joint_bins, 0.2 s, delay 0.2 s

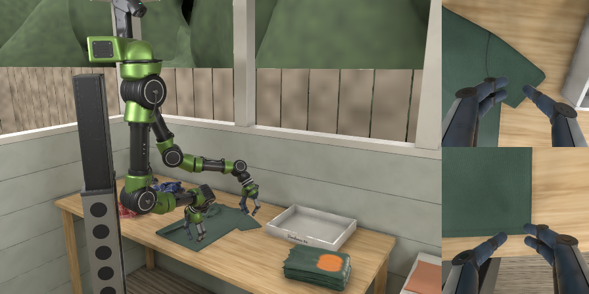R joints -35 -14 95 40 -86 80, 262 -10 852, 0 0 -100, 64 -77 0, 26, tips 0 -22 145, 12 21 146, -12 21 146. L joints -1 13 67 35 -57 118, 578 155 867, -1 0 -100, 63 -77 0, 23, tips 0 20 146, 12 -20 147, -12 -19 146. Torso joints 799. Base. Camera 53 -1507 1659, 22 94 -25, 97 -23 -2

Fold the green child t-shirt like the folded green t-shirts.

128 129 122 128 132 124 53 128 128 128 128 128 128 128 128 128 126 140 98 137 143 116 45 128 128 128 128 128 128 128 128 128 128 128 128 128
